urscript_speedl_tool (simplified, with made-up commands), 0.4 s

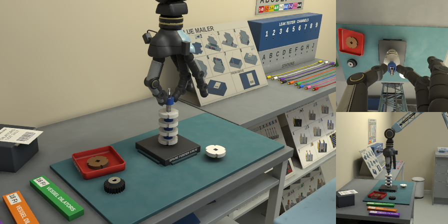R 10 331 920, 0 100 0, 77 0 64, 20, tips 0 -23 175, 30 100 175, 0 20 177, -30 100 175. Camera 505, 1 38 92, 100 -2 0

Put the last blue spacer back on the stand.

speedl(in_tool([0.000, 0.001, 0.050, 0.00, 0.00, 0.00]), a=5)
rq_move(246)
set_thumb([0.000, 0.000, 0.000])
set_index([0.000, 0.000, 0.000])
set_middle([0.000, 0.000, 0.000])
set_ring([0.000, 0.000, 0.000])
